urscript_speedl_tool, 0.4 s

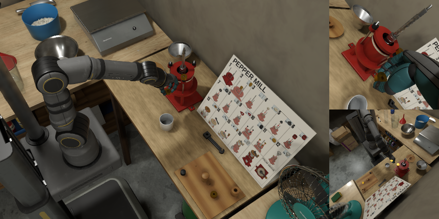R 11 1013 815, -2 100 -2, 75 3 66, 18, tips 12 24 104, 19 53 106, 3 55 105. Base. Camera 1183, 0 81 58, 100 0 0

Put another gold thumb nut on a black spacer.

speedl(in_tool([0.143, 0.140, -0.106, -0.01, -0.01, -0.17]), a=5)
rq_move(247)
set_thumb([0.003, -0.001, 0.002])
set_index([0.000, 0.000, 0.000])
set_middle([0.000, 0.000, 0.000])
set_base([0.000, 0.000, 0.000])
